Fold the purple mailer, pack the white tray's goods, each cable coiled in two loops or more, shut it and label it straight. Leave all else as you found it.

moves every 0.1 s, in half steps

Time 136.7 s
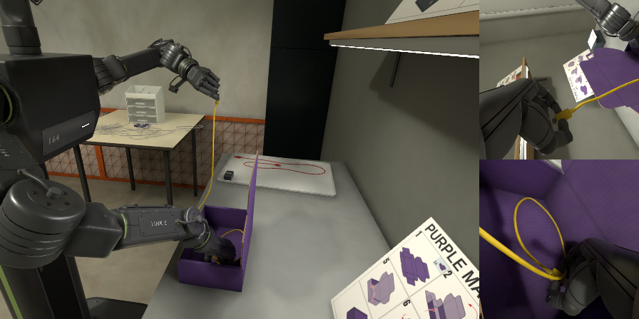C524 R490644392499600499588501547006t515525590i515550592m505538552r491535547l482535543e430562330 L485542443583556497494514599003t516473590i516452591m505462553r492464547l481465542e424518538

R504502504502430500500 L515536467505514486500
R508496497502448498500 L527548468503514488500
R513492491 L539562465503516490500
L551578464503518490500
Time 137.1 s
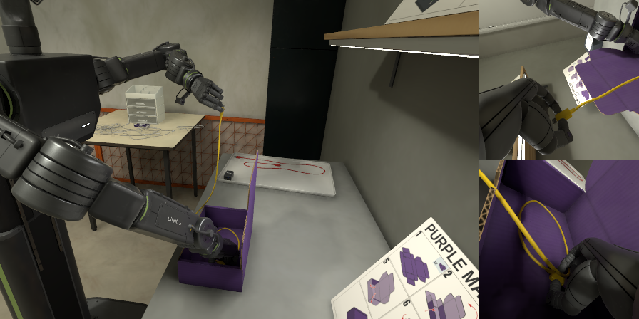C524 R491645393499600501569500572006t515525590i515550592m505538552r491535547l482535543e439548337 L490549438586551492502512599003t516473590i516452591m505462553r492464547l481465542e430521534

L557586462503520490500
L554590454501520490500
R494498500498500500500 L542590445501520492500
L527590430499520492500
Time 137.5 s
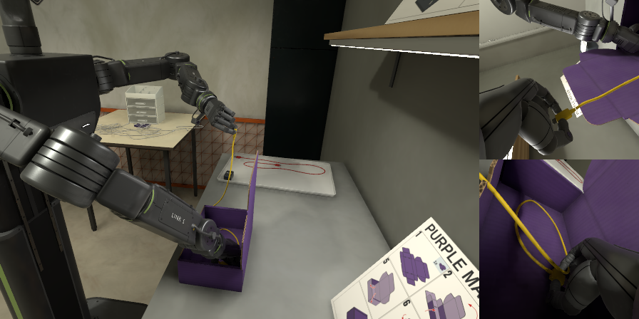C524 R492644392500600500568500573006t515525590i515550592m505538552r491535547l482535543e440546339 L499563430587546483514511598003t516473590i516452591m505462553r492464547l481465542e438529529

L512588419499520492500
L503586410497522492500
L499584408497520492500
L496566425496516494500
